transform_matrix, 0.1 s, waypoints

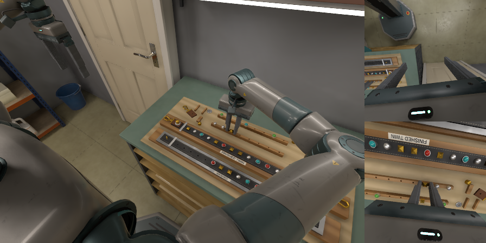R 633 -176 39, 0 0 -100, 7 100 0, 25. L 401 398 334, 0 0 -100, 0 100 0, 128. Base. Camera 118 -285 666, 54 39 -74, 51 -86 -8
right matrix: -0.997 0.075 0.000 0.633 0.075 0.997 -0.003 -0.176 0.000 -0.003 -1.000 0.039; gripper: 0.025
left matrix: -1.000 0.002 -0.003 0.401 0.002 1.000 -0.003 0.398 0.003 -0.003 -1.000 0.334; gripper: 0.128
base: 0.000 0.000 0.000

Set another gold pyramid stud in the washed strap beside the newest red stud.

right matrix: -0.998 0.062 0.002 0.633 0.062 0.998 0.003 -0.176 -0.001 0.003 -1.000 0.039; gripper: 0.000
left matrix: -1.000 0.002 -0.002 0.402 0.002 1.000 -0.003 0.398 0.002 -0.003 -1.000 0.334
